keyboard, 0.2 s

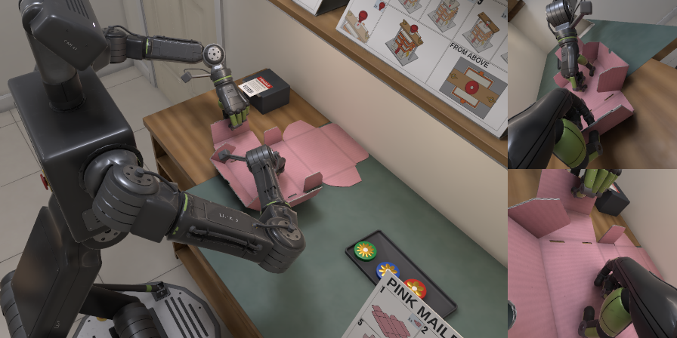R 20 1095 1016, 0 100 2, 25 -2 97, 22, tips 17 21 106, 17 72 107, 6 43 74, -10 40 66, -22 39 59. L -74 1043 1184, 7 99 -11, -49 13 86, 0, tips 17 -33 107, 20 -47 107, 6 -44 66, -10 -42 60, -21 -40 53. Base. Camera 1893, -1 72 70, 100 1 0

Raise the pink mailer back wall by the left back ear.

R> z6 L> d7 r21 s12 middle 0 0 -1 ring 0 -1 -1
